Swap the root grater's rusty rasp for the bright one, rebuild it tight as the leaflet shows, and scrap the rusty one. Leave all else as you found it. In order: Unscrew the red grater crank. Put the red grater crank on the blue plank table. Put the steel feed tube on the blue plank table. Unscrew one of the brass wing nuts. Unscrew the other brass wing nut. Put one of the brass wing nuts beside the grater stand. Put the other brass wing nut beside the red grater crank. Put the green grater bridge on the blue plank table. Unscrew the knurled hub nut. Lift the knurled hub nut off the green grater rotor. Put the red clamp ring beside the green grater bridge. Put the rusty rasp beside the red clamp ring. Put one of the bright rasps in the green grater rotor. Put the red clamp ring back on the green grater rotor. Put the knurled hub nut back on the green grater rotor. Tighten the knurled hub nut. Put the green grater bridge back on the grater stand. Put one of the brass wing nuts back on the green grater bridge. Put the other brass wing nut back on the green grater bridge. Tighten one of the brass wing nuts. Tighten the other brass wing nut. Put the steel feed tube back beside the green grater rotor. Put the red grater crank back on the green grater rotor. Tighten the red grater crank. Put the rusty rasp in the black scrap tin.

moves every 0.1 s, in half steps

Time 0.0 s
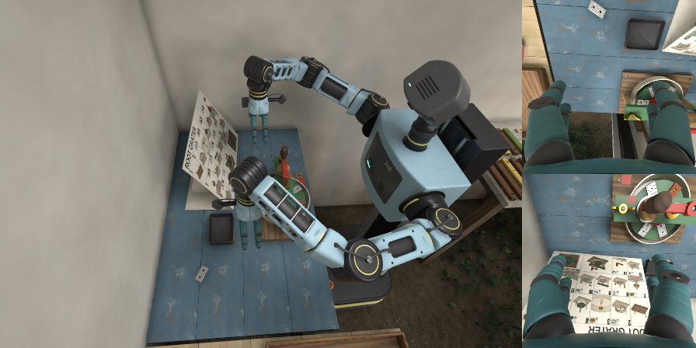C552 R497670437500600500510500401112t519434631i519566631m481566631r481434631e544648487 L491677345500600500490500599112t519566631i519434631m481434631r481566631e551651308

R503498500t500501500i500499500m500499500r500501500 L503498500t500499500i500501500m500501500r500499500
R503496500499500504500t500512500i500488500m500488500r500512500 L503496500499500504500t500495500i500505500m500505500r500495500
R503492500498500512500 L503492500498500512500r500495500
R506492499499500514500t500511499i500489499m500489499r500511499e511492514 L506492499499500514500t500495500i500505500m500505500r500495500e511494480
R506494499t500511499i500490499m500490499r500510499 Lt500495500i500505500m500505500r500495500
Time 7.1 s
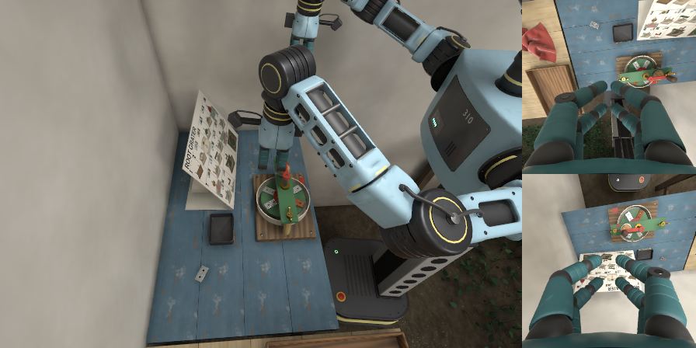C552 R525608438493600501493500400017t519484631i519517631m481517631r481483631e582585481 L503615349493600500507500600003t519510631i519490631m481490631r481510631e557589298

hold
L503506503503500500500
L499522517508504499500
L499546543515508497500
L501574571525512497500
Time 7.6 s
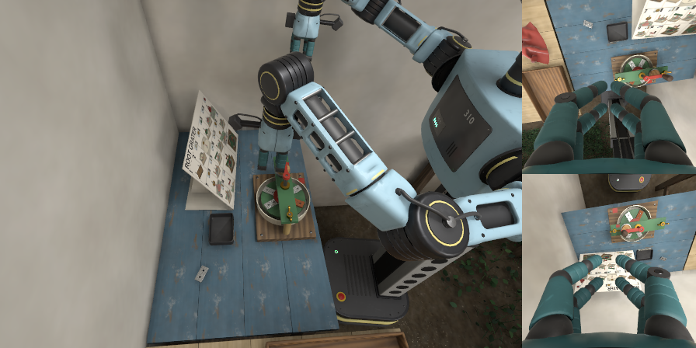C552 R525607438493600501493500400017t519484631i519517631m481517631r481483631e582585481 L503619353494600506510494599003t519510631i519490631m481490631r481510631e557591299

L508600597538514495500e491560508
L521620623550514492500e493576505
L538632647564512488500e499596504
L558634666576508482500e506614505
L579626678587500478500e517626501
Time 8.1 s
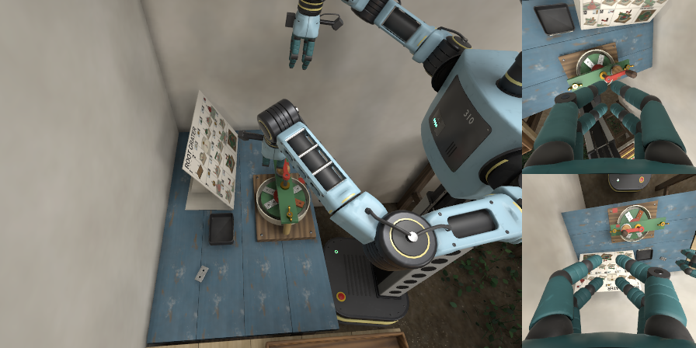C552 R525607438493600501493500400017t519484631i519517631m481517631r481483631e582585481 L509646384505589546516454587003t519510631i519490631m481490631r481510631e556608300

L598610681595488472500e530638501
L610586672602476464500e546646501
L609560654604462455500e564650501
L601538626601446449500e582648500
L582524593596432439500e600642501
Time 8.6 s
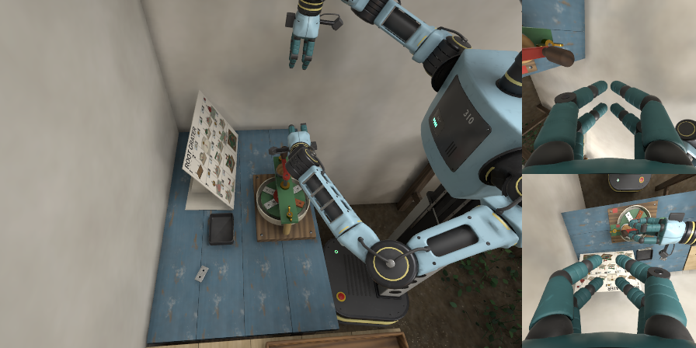C552 R525607438493600501493500400017t519484631i519517631m481517631r481483631e582586481 L531660420505534594479408534003t519510631i519490631m481490631r481510631e565638301

L557518554589418428500e614632503
L530524514578408417500
L512542476565400408500
L507568444550398404500e645590510
L512596419538400399500e648574512
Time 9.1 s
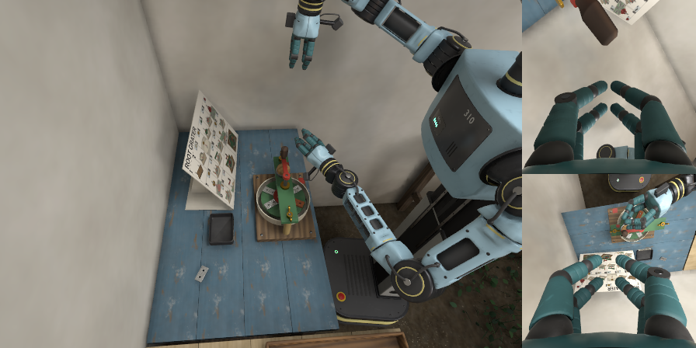C552 R525607438493600501493500400017t519484631i519517631m481517631r481483631e582586481 L535668419446501584431441457003t519510631i519490631m481490631r481510631e589661301

L523618402528404399500
L542632398518412401500
L561632400508422408500
L575622409500434418500
L580602424497446431500
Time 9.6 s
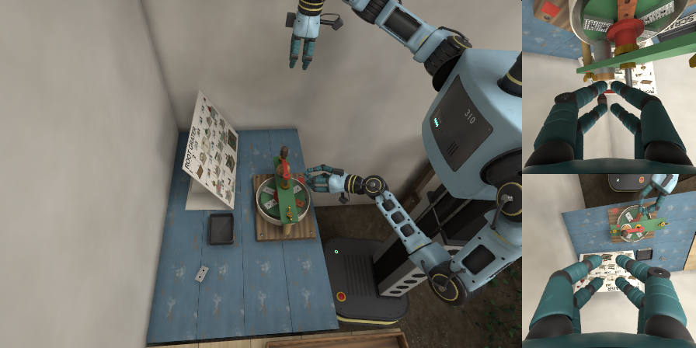C552 R525607438493600501493500400017t519484631i519517631m481517631r481483631e582585481 L544696397421543544448491415003t519510631i519490631m481490631r481510631e617669303

L575580440496458445500
L559556456494472459500
L537532474496482476500
hold
L507504495
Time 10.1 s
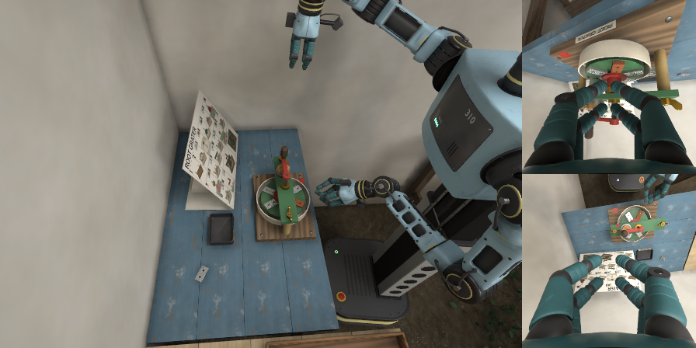C552 R525607438493600501493500400017t519484631i519517631m481517631r481483631e582585481 L554706390427561530462500408003t519510631i519490631m481490631r481510631e627670304

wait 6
L500500497
hold
hold
L501498498
hold
hold
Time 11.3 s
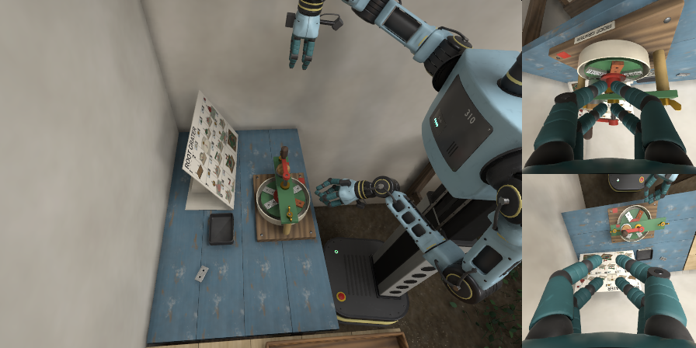C552 R525607438493600501493500400017t519484631i519517631m481517631r481483631e582585481 L554706390427561530462500408003t519510631i519490631m481490631r481510631e627670304

R501500496
R500504487494496501500
R499512473487490503500
R499518458479484504500e503508505
R497524441469478506500e505510509
R498526423459474506500e507512511
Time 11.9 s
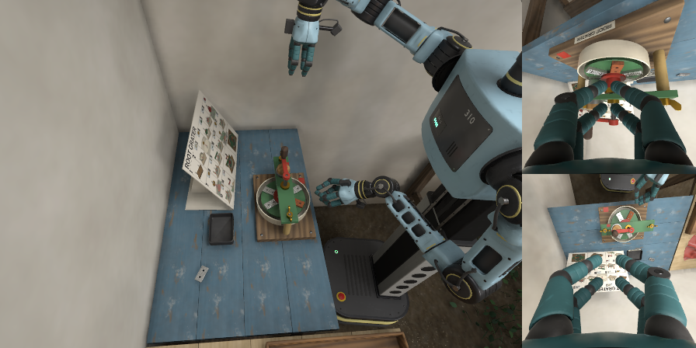C552 R524610432492599490501490401017t519483631i519517631m481517631r481483631e582587482 L554706390427561530462500408003t519510631i519490631m481490631r481510631e627670304

R498524408450472508500e508514512
R501520395440472510500e510520516
R502510383430474513500e513522519
R505498377421478515500e516524521
R502484380412486516500e519528524
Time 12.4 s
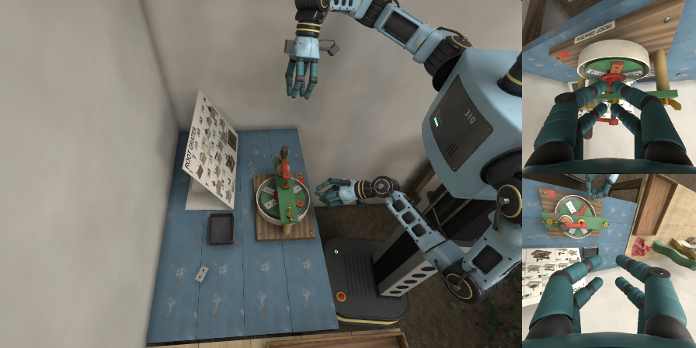C552 R523614408491584447522450417017t519483631i519517631m481517631r481483631e584590485 L554706390427561530462500408003t519510631i519490631m481490631r481510631e627670304

R496468391406498517500e521532525
R485454408404512517500e523534526
R468448432406528517500e525534526 Le491500498
R449454464410546512500e527534524
R434476492419562504500e523534519
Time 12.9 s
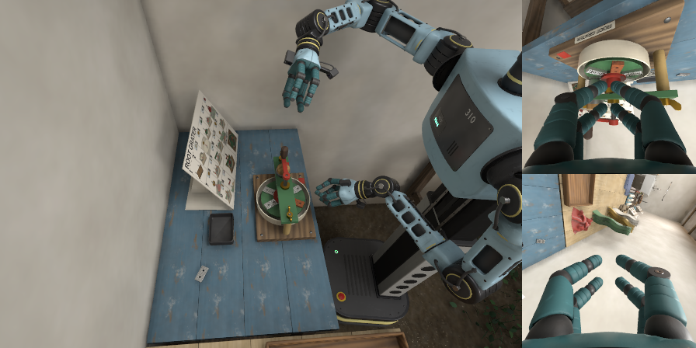C552 R518604389475531408526411462017t519483631i519517631m481517631r481483631e589596489 L554706390427561530462500408003t519510631i519490631m481490631r481510631e626670304

R427522513432574491500e519538515
R428586529453584475500e509540508 Le499496502
R439650546485590465500e500542500
R455686561523586465500e494540495
R470676571559570476500e491534492
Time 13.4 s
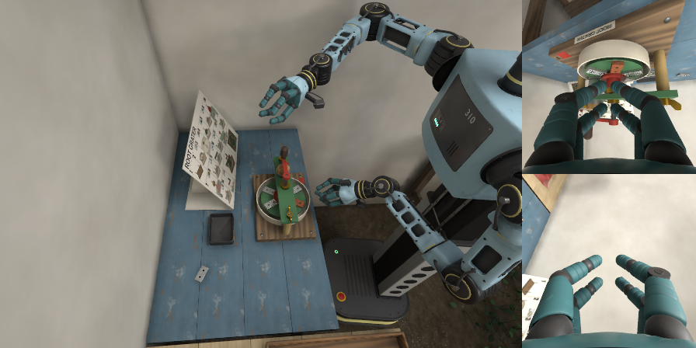C552 R502622396428515433497402482017t519483631i519517631m481517631r481483631e591604491 L554706390427561530462500408003t519510631i519490631m481490631r481510631e626670304

R486640571582546485500e488524490
R498610566594524486500e486518489
R513592557596504480500e486516489
R526586550594490473500e486516489
R543580543588478468500e486516486
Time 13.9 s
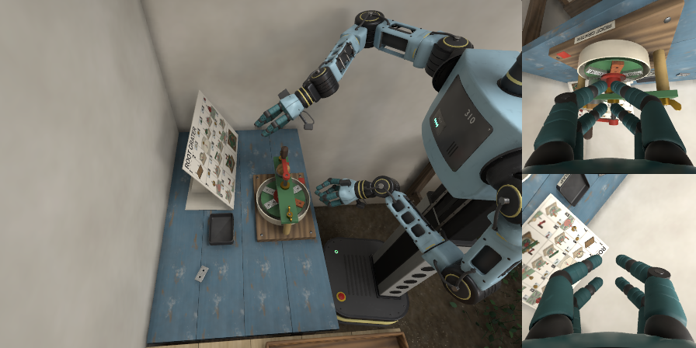C552 R501649411422555470480433428018t519483631i519517631m481517631r481483631e588609489 L554706390427561530462500408003t519510631i519490631m481490631r481510631e626670304

R555574534580470465500e487516487
R563566528570464462500e487514487
R566558520561460460500e487514487
R565546515553458461500e487514487
R562536512543458463500e490512490
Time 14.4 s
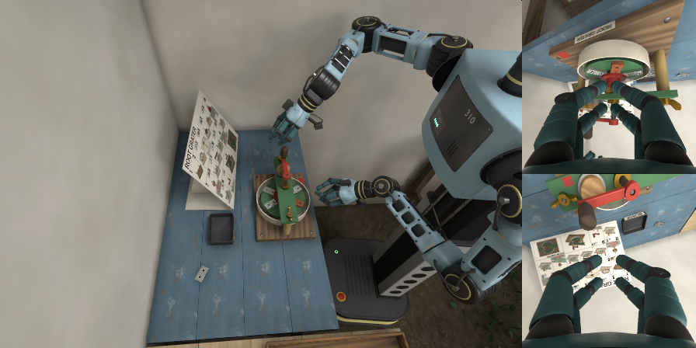C552 R514664418446584489492482402018t519483631i519517631m481517631r481483631e587612487 L554706390427561530462500408003t519510631i519490631m481490631r481510631e626670304

R555528509532462467500e492510491
R546520507524468473500e494508492
R536512503516474480500
R526508500511482486500
hold
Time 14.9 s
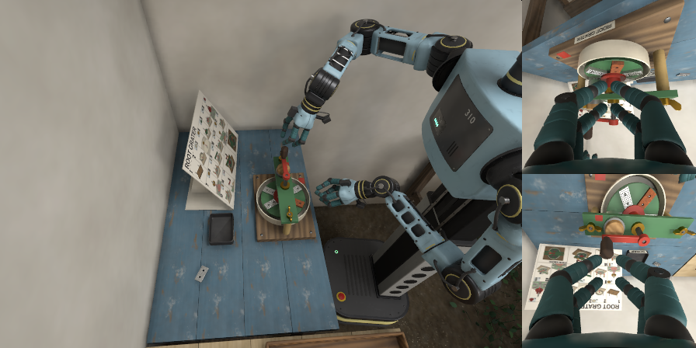C552 R524668420465593494513499401018t519483631i519517631m481517631r481483631e586614486 L554706390427561530462500408003t519510631i519490631m481490631r481510631e626670304

hold
hold
R492520501503500490500 L480518518504494508500
R480542502504500483500 L460538537507488516500
R480560502504500483500 L441556553509486523500
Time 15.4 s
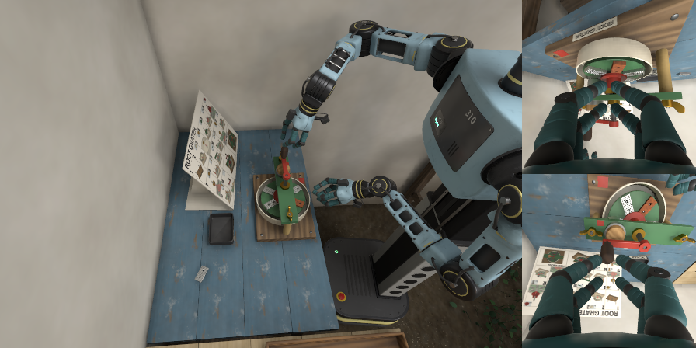C552 R523671420470595496515501401018t519483631i519517631m481517631r481483631e584615484 L551709392424558529465500406003t519510631i519490631m481490631r481510631e625670308

R487564503t500505500i500495500m500495500r500505500 L434560555509486523500
R497558500500500497500 L443552541507490516500
R503548500t500505500i500495500m500495500r500505500 L460540524
R505530497t500505500i500495500m500495500r500505500 L480530509
Rt500505500i500495500m500495500r500505500 L490524502
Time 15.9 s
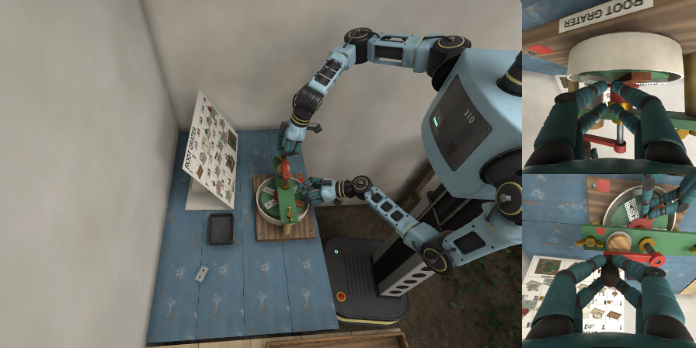C552 R521684421475597496515500401006t519489631i519511631m481512631r481488631e582619481 L539719401416548525472500404003t519510631i519490631m481490631r481510631e619671321

Rt500505500i500495500m500495500r500505500 L496514499
R501500498t500505500i500495500m500499500r500501500
R493500499t500505498i500493497m500492497r500508497
R484498497t500512493i500481489m500481489r500519489 L501502498
R475498493t500517489i500473482m500472482r500528482
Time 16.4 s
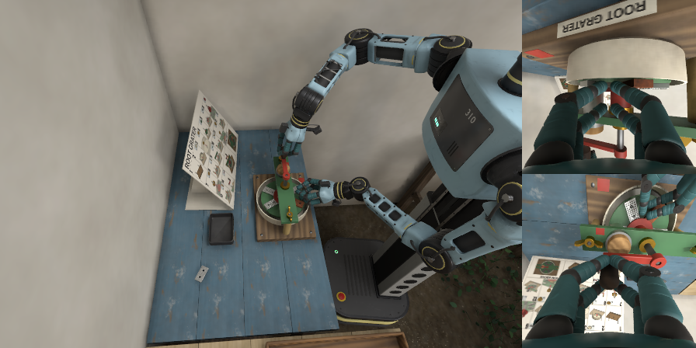C552 R520684421475597496515500401000t519494631i519507631m481506630r481494630e582620481 L539721401416548526471501404003t518509631i519490631m481490631r481510631e618671322

R469498490t500518489i500472482m500473483r500527483
R465496487t499520489i500470480m500471481r500529481
R460498486t499521487i500467477m500468477r500532478 Lt500504501i500501500
R457496480500502503500t499524485i500465473m500465473r500534474
R453496475t499523485i500466474m500465474r500533474 Lt501508503
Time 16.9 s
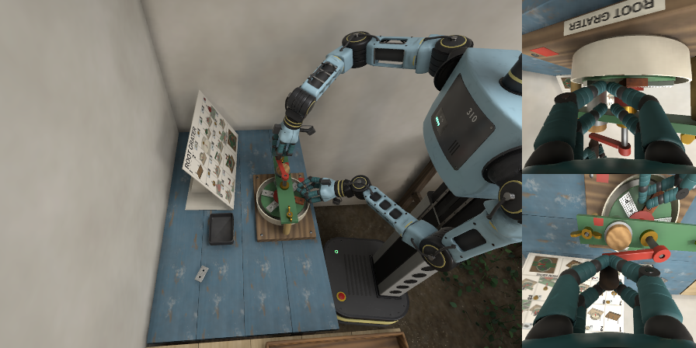C552 R515684419477597496515500401000t519495630i519505630m481506630r481496630e578620476 L539720402416547526471501404000t518504629i519490631m481490631r481510631e618671322

R451498468t500517490i500474483m500473482r500525483 Lt501509503
R448496460t500504497i500493495m500491495r500507495 Lt502512504
R446496449t500495501i500509502m500505501r500492501 Lt502514505i500501499
R447496441t500495501i500513503m500506501r500490502 Lt502515506
R459494449i500516504r500488502 L495516478497500500500t503517506
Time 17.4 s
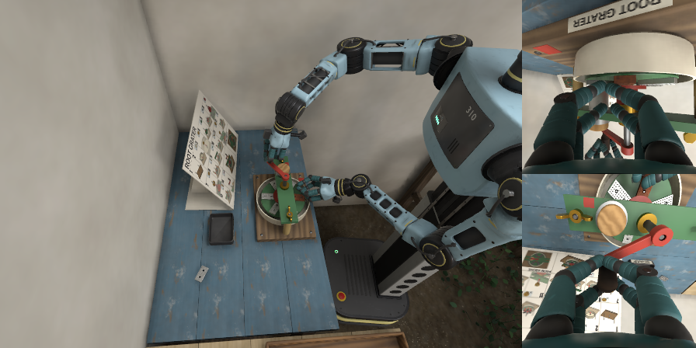C552 R507685414478597497516501401000t519487632i519498626m481511631r481497628e572621466 L540719403416547526471501404000t517502628i519489632m481490631r481510631e618671322

Ri500521506r500486504 Lt503519506
Ri500525507r500483505 Lt503520506
Ri500517504r500493502 Lt503515504i500501500
Ri500502501r500501500 L500504503t502508502
Rt499501499i500494499r500504499 Lt502504502
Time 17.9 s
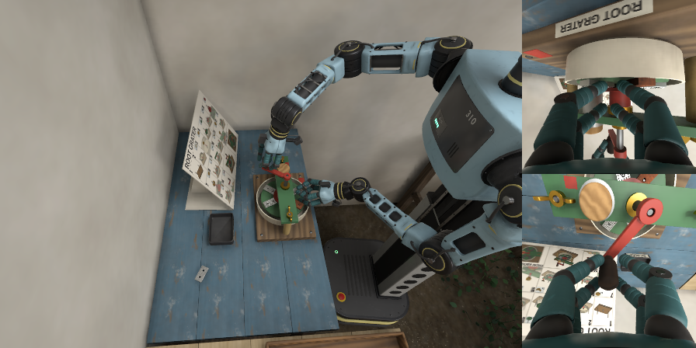C552 R504684409475597497515500401019t519486632i519521633m481513631r481483632e571621464 L539721400416547525471500404012t519518633i519490631m481490631r481510631e618671322

Lt501501501
R500500497i500494499 Lt501498500
R498500499 Lt501496499
Rr500501500 Lt501495499
Lt501494499
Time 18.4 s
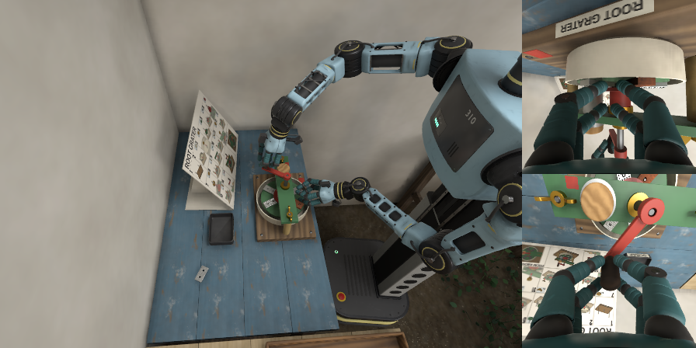C552 R504684409475597497514500401010t518487631i519514631m481513631r481486631e571621465 L539721400416547525471500404010t519517633i519490631m481490631r481510631e618671322

Lt500494499
Lt500494498
Lt500494498
Lt501495498
R499498492
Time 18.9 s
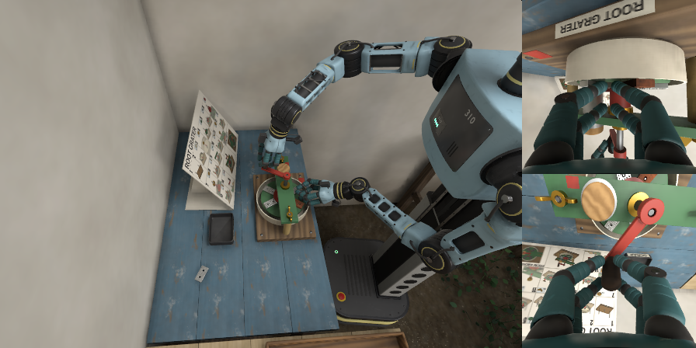C552 R503684409475597497514500401010t518487631i519513631m481513631r481487631e571621465 L538721401416547525471500404003t518510631i519490631m481490631r481510631e618671322

R492500475 Lt501497499
R485500452
R485500426e472498433
R497498402t501501500e473494426 Lt501500500
R518498380e475500417 Lt500502500
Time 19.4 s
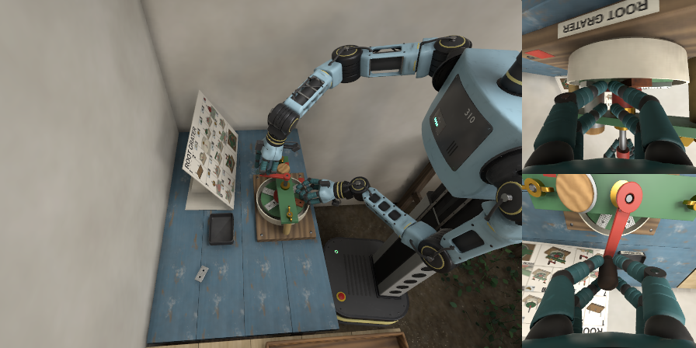C552 R501684399475597497514500401012t518485631i519513631m481513631r481487631e567621455 L539721401416547526471500404000t519506630i519490631m481490631r481510631e618671322

R553498372e486506435
R594498378e492510452 Lt500503501
R633498410t499503500 Lt500504501
R662498454t499504499 Lt500504502
R666496512 Lt500505502
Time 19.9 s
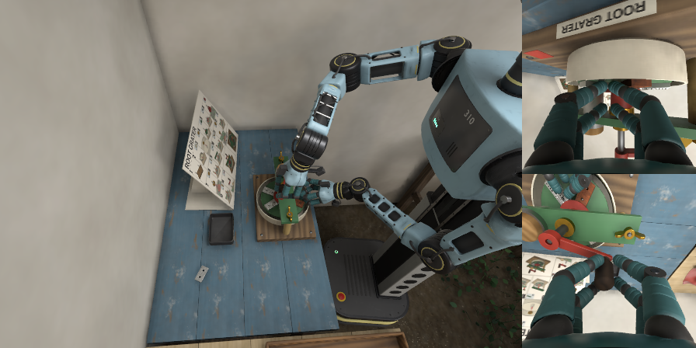C552 R521684377474597497514501401010t519486632i519513631m481513631r481487631e566623448 L539721401416548526471500404000t519507630i519490631m481490631r481510631e618671322

R656498565 Lt500505502
R626500611
R587500646t500499500e570484645 Lt500505501
R538500662e583470642 Lt500504501
R486500669m500498499e588462626
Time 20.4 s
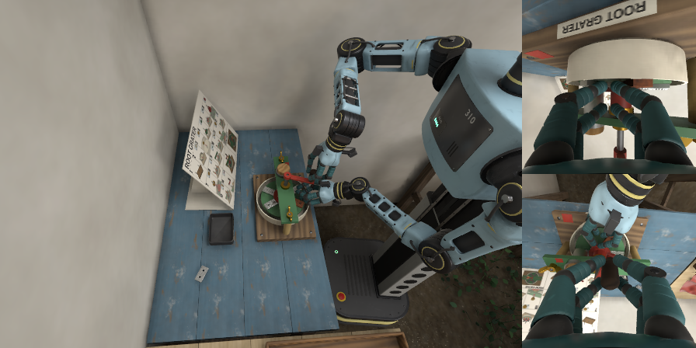C552 R545684399474596496515500401009t518488631i519513631m481516632r481487631e578622475 L539721401416547526471500404003t519510631i519490631m481490631r481510631e618671322

R433500652e570466588
R388500625m500496499e536472545
R355498580m500495498
R335500531i500501500m500494498 Lt500503501
R334498473
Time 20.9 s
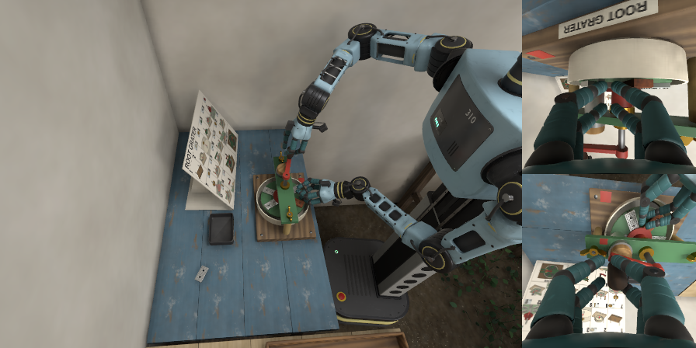C552 R523684423476597496515500401006t518487631i519509630m481516632r481487631e583617483 L539721401416547525471500404004t518510631i519490631m481490631r481510631e618671322

R350498421i500505501m500494498 Lt500502501
R384498377i500507502m500494498
R426496344i500509503m500494498e431506351
R479496330i500511504m500493498e451502367
R528496329i500513505m500492498e471500394 Lt501501501
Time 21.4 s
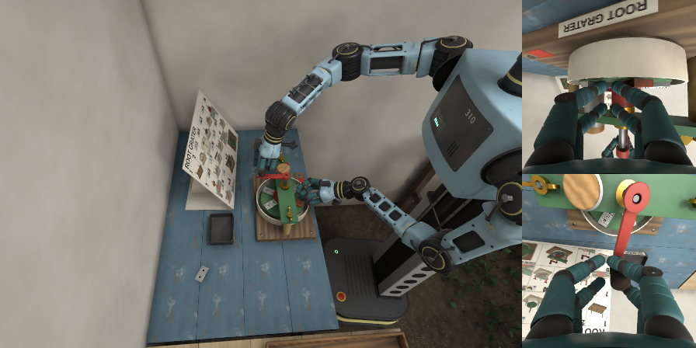C552 R500684400477597497515501401000t518487631i519504627m481517632r481487631e566619454 L539721401416547526471500404004t518511632i519490631m481490631r481510631e618671322

R577496349i500517506m500490497
R620494376i500520506m500490497
R650496418i500524507m500491497
R669498470i500520505 Lt501500500
R670498533i500499500m500503501e524506587 Lt500502500
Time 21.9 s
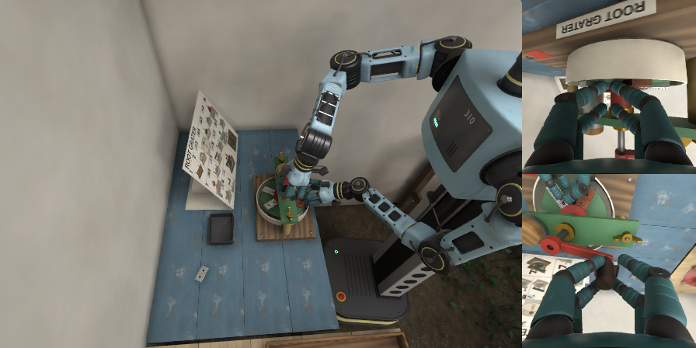C552 R523684377474597497515501401019t518487631i519522633m481507629r481486631e566621449 L538721401416548526471500404002t519508631i519490631m481490631r481510631e618671322

R654498587i500492498m500505502e539498614
R617500629i500490497m500506502e556488636
R571500656i500494498m500503501
R517500666m500501500
R465500663m500498499
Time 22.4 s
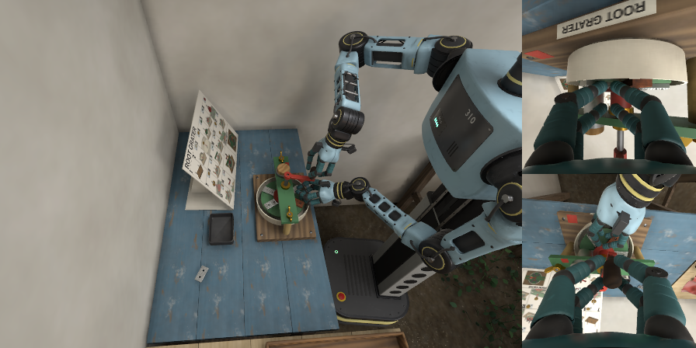C552 R545683402474596496515500401011t518487631i519514631m481517632r481487631e578619477 L539721401416547526471500404003t519509631i519490631m481490631r481510631e618671322

R415500639i500499500
R373500605m500496499 Lt500502501
R345500557m500495499e471486476
R331500504m500493498 Lt500503501
R340500449i500507503m500492498
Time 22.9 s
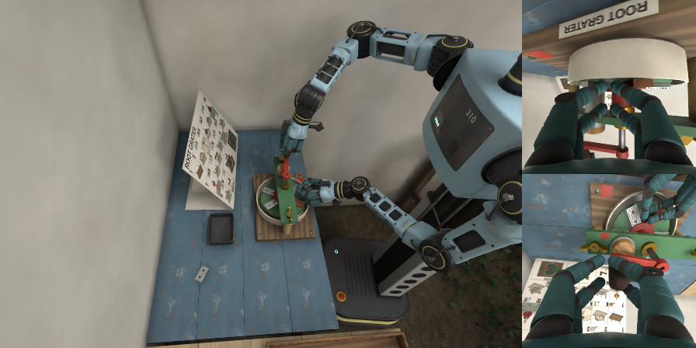C552 R519684423476597496515500401003t518487631i519506628m481517632r481487631e581615481 L539721401416547525471500404003t518510631i519491631m481490631r481510631e618671322

R362498400i500510504
R404498362i500511504m500492498 Lt501502501
R448498336i500513504m500492497
R503498329i500515505m500491497e461504377
R552498336i500518506m500490497
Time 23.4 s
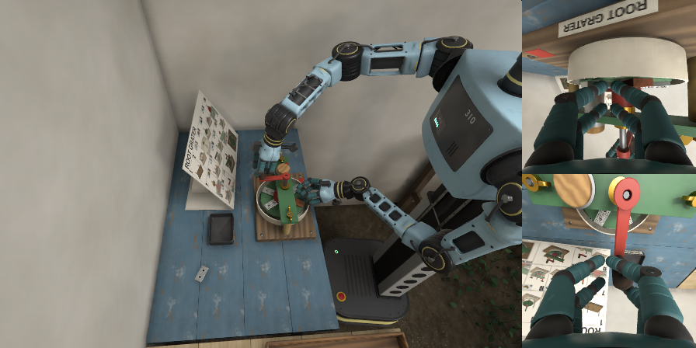C552 R500684397476597497515501401000t518487631i519503628m481517632r481487631e565618452 L539720401416547526471500404003t519510631i519491631m481490631r481510631e618671322

R598496361i500521506m500489496
R634496393i500524507m500489496 Lt500502500
R659498441i500525506m500491497 Li500499501
R673500500i500504500m500501500e517504568
R664498559i500492498m500505502e527496597
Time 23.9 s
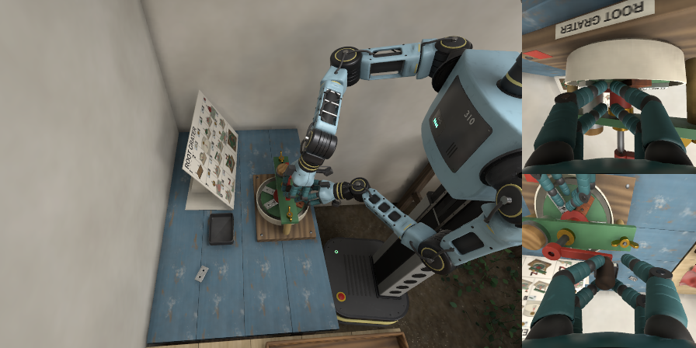C552 R526684377474596497515501401021t518487631i519524634m481507629r481487631e565618451 L538721400416548525471500404003t519509630i519490631m481490631r481510631e618671322

R639498608i500489497m500506502
R595500642i500492498m500504501 Li500501499
R549500664i500496499m500501500
R500500658m500499500
R459500632 Lt500502501
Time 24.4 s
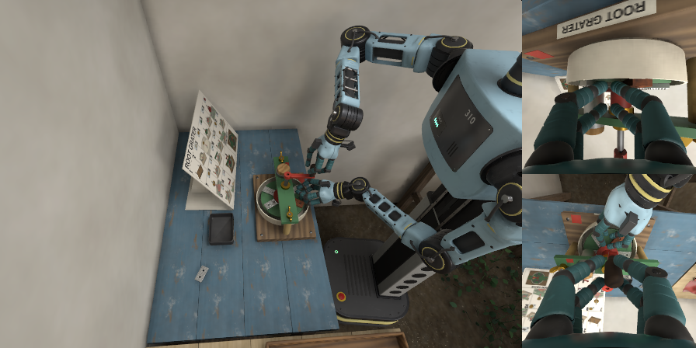C552 R544683405474596496515500401010t518487631i519514631m481517632r481487631e579615479 L539721401416548525471500404003t518510631i519491631m481490631r481510631e618671322

R436500595m500496499
R431500560m500495499 Lt501502501
R443500531m500495499e499488502
R467500512m500494499 Lt501502501
R486500501m500495499 Li500499501
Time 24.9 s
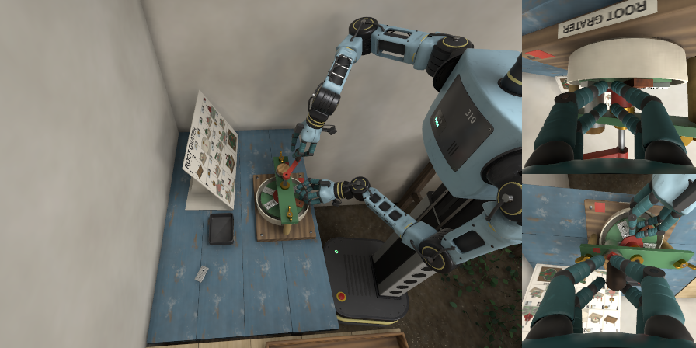C552 R533683420475597496515500401006t518487631i519509629m481515632r481487631e584613485 L539721401416547525471500404003t519510631i519491631m481490631r481510631e618671322

Ri500506503
Ri500507503m500496498
Ri500509503m500495498
R499486494t500488500i500523503m500508498r500488500
R499462494t500484500i500531502m500514498r500484500
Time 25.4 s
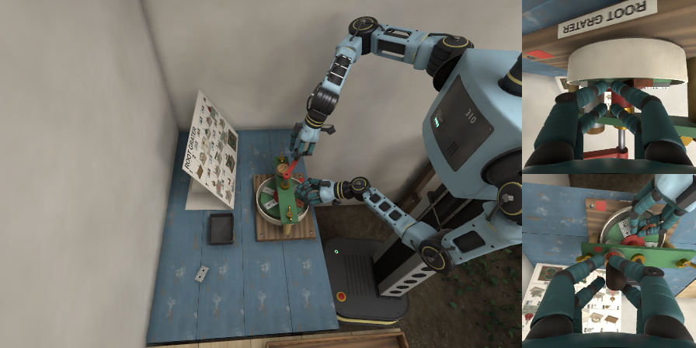C552 R532683420475597497514500401009t518485631i519510629m481517632r481485631e584612485 L539721401416547526471500404003t519510631i519491631m481490631r481510631e618671322

R499440494i500534501m500515498 Lt501501501
R502428494i500527498
R501440493500514500500i500503499m500503500
R497462487501542496500i500491500 Lt500501500
R494484479499574492500i500488501m500498501
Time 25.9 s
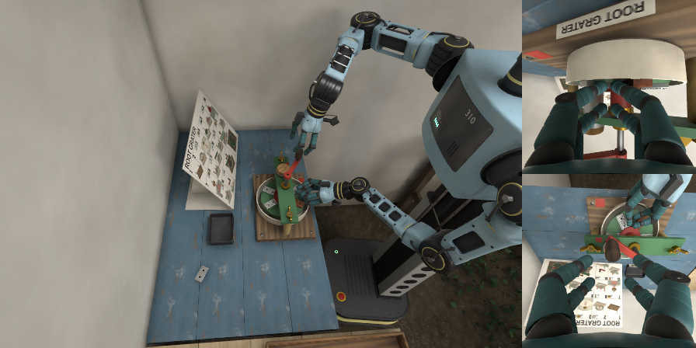C552 R532671419475597498506500400050t518471631i519537631m481530630r481471631e583608485 L539721401416547525471500404003t519510632i519490631m481490631r481510631e618671322

R490494471499600489500e451504447
R488498467497616487500i500496500e450504441
R487496466494622488500e454508439
R487496469493624489500e462512443 Li500500499
R488496470491624492500e471512453
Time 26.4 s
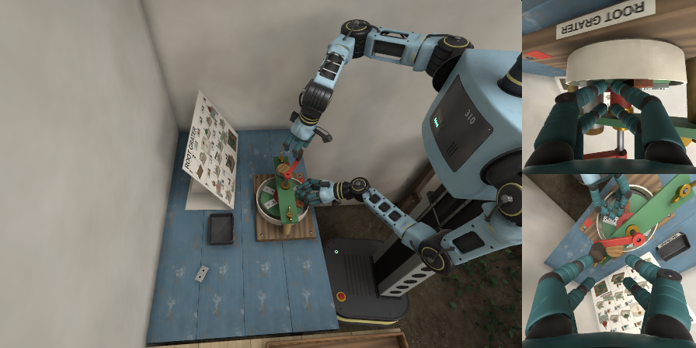C552 R529670413489599511430500428043t518471631i519530631m481529631r481471631e573610473 L539721401416548525471500404003t519510631i519490631m481490631r481510631e618671322

R487498471489624494500e479512462
R488498470488624496500
R487498471487620497500
R489500473487614500500
R491506477489604504500 Li500500501
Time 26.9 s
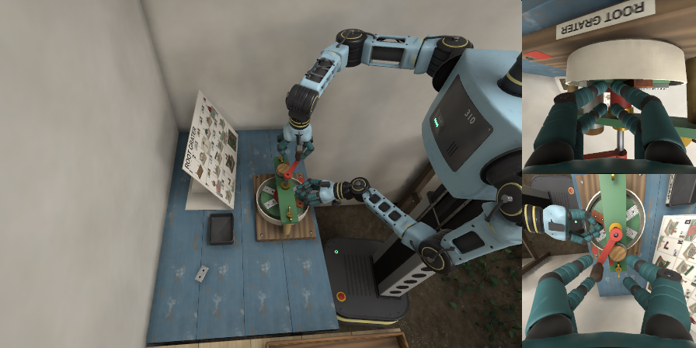C552 R526670407502600506401501512043t518471631i519530631m481529631r481471631e570613466 L539721401416548525471500404003t519510631i519490631m481490631r481510631e618671322

R494514479491594505500
R495528483493574505500e501516496
R497542487495548503500
R501552493497526503500
R503556497
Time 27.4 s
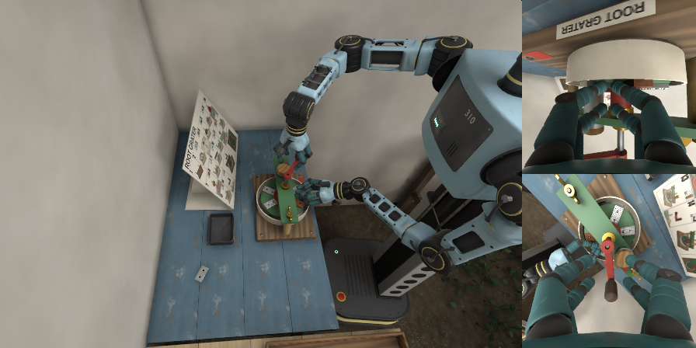C552 R525677404501600501419501559043t518471631i519530631m481529631r481471631e570617465 L539721401416547525471500404003t519510631i519491631m481490631r481510631e618671322

R501544498
R503526500
Li500500499
hold
hold
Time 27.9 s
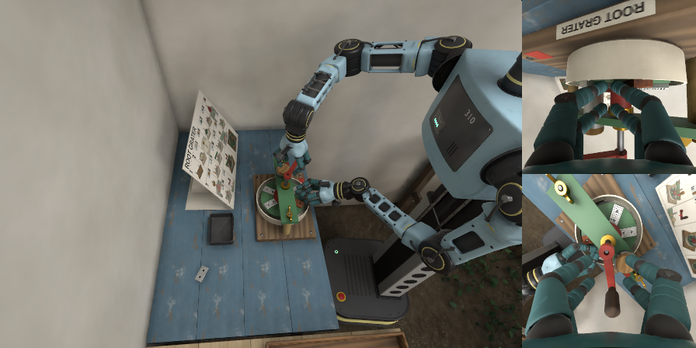C552 R525683404500600500420500560043t518471631i519530631m481529631r481471631e571620464 L539721401416548525471500404003t518510631i519491630m481490631r481510631e618671322

hold
Li500500501
R501498496
hold
Lt501500500
hold
R503500497
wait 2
